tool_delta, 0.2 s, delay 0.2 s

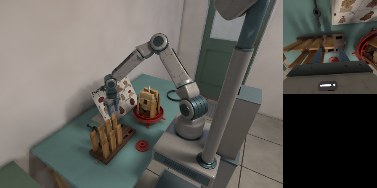R -176 687 884, 0 100 0, 54 0 84, 53. Base. Camera 894, 1 53 85, 100 -1 0

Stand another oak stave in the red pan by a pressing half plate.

R499499533 B500500500
